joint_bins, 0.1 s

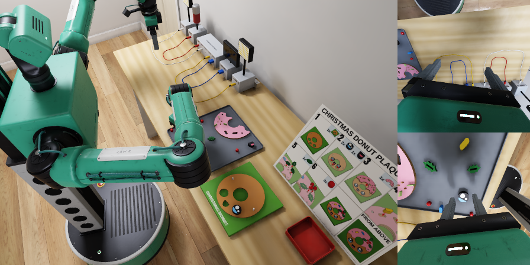R joints 102 22 -106 113 -84 75 144, 472 -25 52, 0 -1 -100, -82 -58 1, 43. L joints 147 69 -123 122 116 -98 49, 420 355 259, 0 0 -100, 0 100 0, 110. Torso joints 563. Base. Camera 425 -755 925, 9 63 -77, 98 -20 -6

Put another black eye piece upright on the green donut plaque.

127 127 127 128 127 127 129 99 128 128 128 128 128 128 128 255 128 128 128 128
